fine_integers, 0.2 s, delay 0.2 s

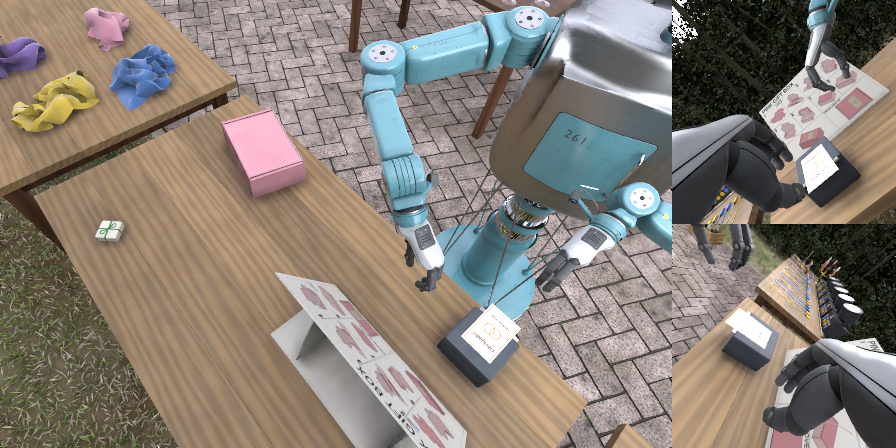R 540 -215 952, 3 -2 -100, 53 85 0, 31, tips 15 24 124, 21 70 125, 4 70 125. L 417 25 952, 44 -14 -88, -84 27 -47, 31, tips 15 -24 124, 22 -70 125, 4 -69 125. Base. Camera 953 -207 1669, -50 -24 -83, -50 87 4
53995,-21454,95186,8530,29930,-125,3109,1531,2394,12419,2084,6965,12537,396,7041,12509,41681,2485,95189,-16509,22641,-5591,3057,1508,-2394,12410,2151,-6953,12499,379,-6948,12517,0,0,0

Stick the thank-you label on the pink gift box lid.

53989,-21479,95182,8531,29932,-124,3115,1544,2360,12425,2081,6971,12534,393,7019,12513,42652,2154,93036,-15912,21823,-6863,3069,1521,-2372,12413,2148,-6960,12497,382,-6957,12514,1,22,0
